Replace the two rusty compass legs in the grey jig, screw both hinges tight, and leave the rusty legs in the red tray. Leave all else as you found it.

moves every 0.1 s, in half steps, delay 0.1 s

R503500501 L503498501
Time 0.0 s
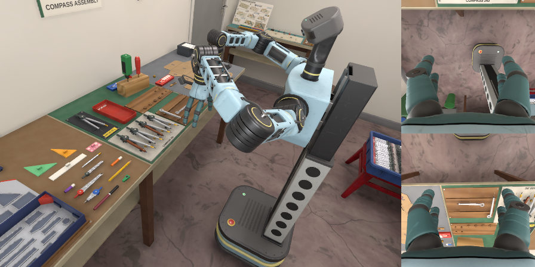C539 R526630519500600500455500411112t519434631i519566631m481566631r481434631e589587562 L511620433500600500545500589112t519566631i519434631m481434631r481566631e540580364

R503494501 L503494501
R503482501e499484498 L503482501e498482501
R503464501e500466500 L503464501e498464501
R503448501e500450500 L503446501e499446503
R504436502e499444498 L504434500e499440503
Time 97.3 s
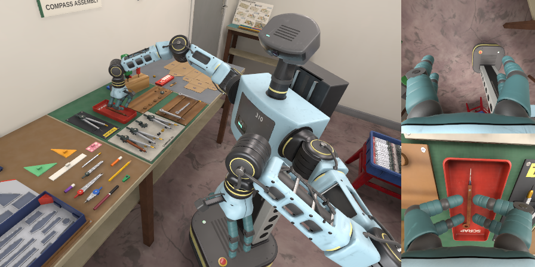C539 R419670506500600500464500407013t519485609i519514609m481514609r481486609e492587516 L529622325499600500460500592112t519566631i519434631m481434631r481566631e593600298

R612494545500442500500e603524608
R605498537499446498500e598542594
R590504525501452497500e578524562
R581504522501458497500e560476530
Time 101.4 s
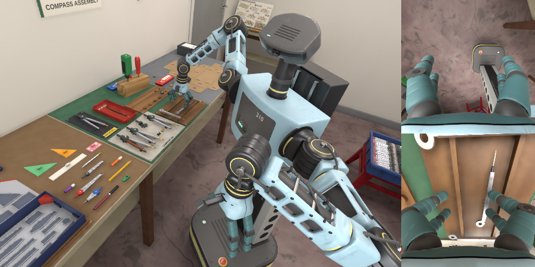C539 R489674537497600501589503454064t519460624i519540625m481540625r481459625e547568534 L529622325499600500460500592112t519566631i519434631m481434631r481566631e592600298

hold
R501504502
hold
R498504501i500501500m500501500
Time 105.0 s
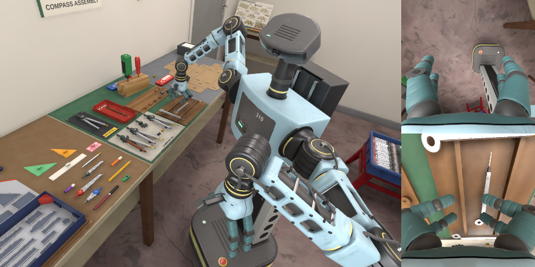C539 R489673539500600500588500453034t519475610i519525610m481525610r481475611e548568534 L529622325499600500460500592112t519566631i519434631m481434631r481566631e592600298

R522498500t500506499i500493499m500493499r500509499e507488493
R522498500t500505500i500495500m500495500r500506500
R523500502t500501500i500499500m500499500r500501500
R522500500500498500500t500503499i500497498m500497498r500502498
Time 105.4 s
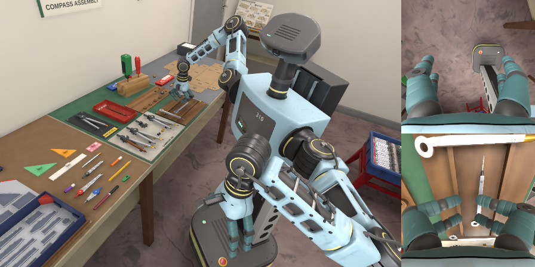C539 R492673539500600500588500452018t519484609i519517609m481518609r481483609e549567533 L529622325499600500460500592112t519566631i519434631m481434631r481566631e593600298

R523500502t500501500i500497500m500497500r500502500
R522498500t500502499i500497499m500497499r500503499
R522500500t500503498i500496498m500496498r500505497
R519500500t500500501i500499500m500499500r500501500
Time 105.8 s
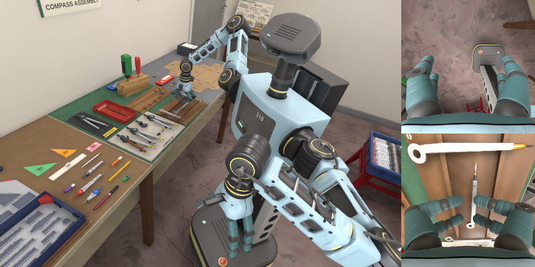C539 R495673539500600500588500453013t519486609i519515608m481515608r481485609e552566532 L529622325499600500460500592112t519566631i519434631m481434631r481566631e593600298

R516502502t500499501i500500501m500500501
R513502501
R510502501r500499501
hold
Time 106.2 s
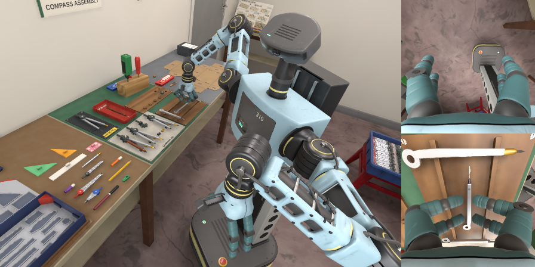C539 R498673539500600500588500453013t519486609i519514609m481514609r481486608e553565532 L529622325499600500460500592112t519566631i519434631m481434631r481566631e593600298

hold
hold
R500508500
R502518499
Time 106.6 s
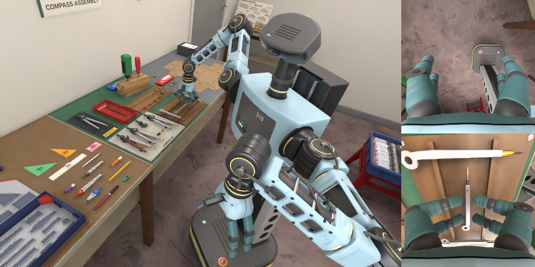C539 R498673539500600500588500453013t519485609i519514609m481514609r481486609e553565532 L529622325499600500460500592112t519566631i519434631m481434631r481566631e593600298

R502524499
R502526499
R503524501
R501522502
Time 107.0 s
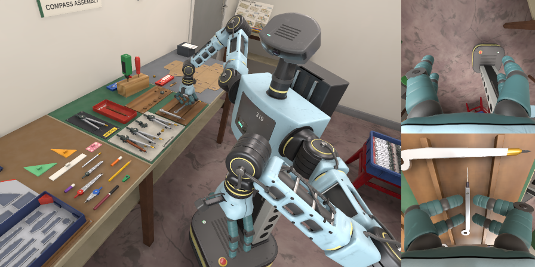C539 R498678539500600500588500453013t519485609i519514609m481514609r481486609e550567533 L529622325499600500460500592112t519566631i519434631m481434631r481566631e593600298

R501518502
R501512502
R502508499
hold
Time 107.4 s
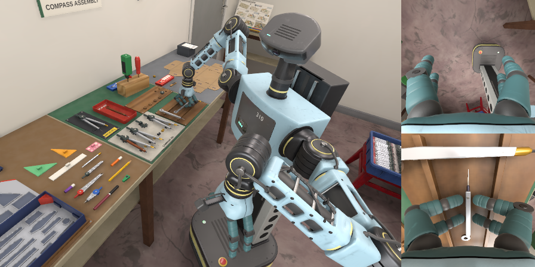C539 R498680539500600500588500453013t519485609i519514609m481514609r481486609e549568534 L529622325499600500460500592112t519566631i519434631m481434631r481566631e593600298

hold
hold
Rt500505500i500495500m500495500r500505500
hold
Rt500505500i500495500m500495500
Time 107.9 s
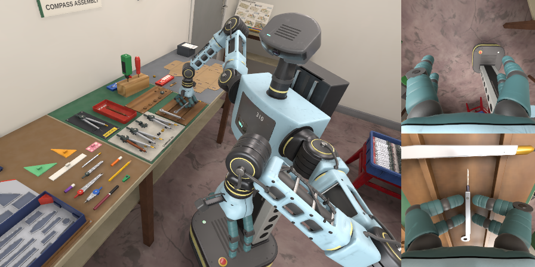C539 R498681539500600500588500453007t519489609i519512609m481512609r481489609e548568534 L529622325499600500460500592112t519566631i519434631m481434631r481566631e593600298

Rt500505500i500495500m500499500r500499500
Rt500501499i500499499m500498499r500502499
Rt500502498i500497497m500496497r500504497
Rt500503496i500494495m500493495r500507495
Ri500494495
